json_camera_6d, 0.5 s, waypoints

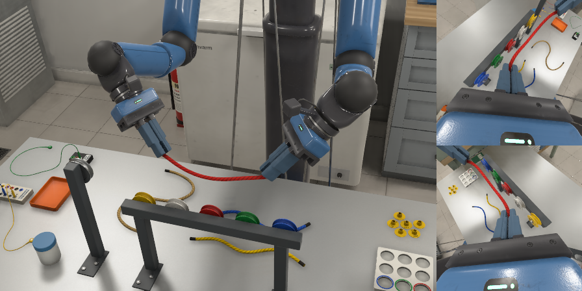R -118 8 1054, 53 85 -1, -74 45 -50, 6. L 101 50 990, -67 66 34, -18 -59 79, 6. Base. Camera 1734, -6 -79 -61
{"right": {"position": [-0.118, 0.008, 1.054], "rotation": [0.424, -0.271, -0.864, -0.737, 0.452, -0.503], "gripper": 0.006}, "left": {"position": [0.101, 0.050, 0.990], "rotation": [-0.725, -0.461, -0.512, -0.181, -0.591, 0.787], "gripper": 0.006}, "base": [0.000, 0.000, 0.000]}

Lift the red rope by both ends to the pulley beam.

{"right": {"position": [-0.132, 0.045, 1.037], "rotation": [0.420, -0.282, -0.862, -0.737, 0.448, -0.506], "gripper": 0.000}, "left": {"position": [0.088, 0.081, 0.971], "rotation": [-0.732, -0.452, -0.510, -0.180, -0.593, 0.785], "gripper": 0.000}, "base": [0.000, 0.000, 0.000]}
